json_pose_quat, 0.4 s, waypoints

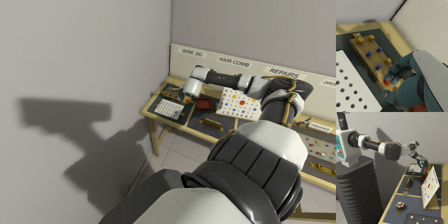R 427 -486 909, 9 -6 -99, 78 -61 11, 17, tips 15 31 125, 24 63 126, 6 63 126, -10 40 66, -21 39 60. Base. Head -40 49. Camera 70 -56 1436, 47 -42 -77, -64 -76 2
{"arm": {"position": [0.427, -0.486, 0.909], "rotation": [0.049, 0.898, 0.436, 0.027], "gripper": 0.017, "thumb": [0.015, 0.031, 0.125], "index": [0.024, 0.063, 0.126], "middle": [0.006, 0.063, 0.126], "ring": [-0.010, 0.040, 0.066], "little": [-0.021, 0.039, 0.060]}, "base": [0.000, 0.000, 0.000], "head": [-0.701, 0.849]}

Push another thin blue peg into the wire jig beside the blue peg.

{"arm": {"position": [0.460, -0.546, 0.898], "rotation": [0.062, 0.890, 0.451, 0.031], "gripper": 0.016, "middle": [0.006, 0.063, 0.125], "ring": [-0.010, 0.041, 0.065]}, "head": [-0.690, 0.850]}
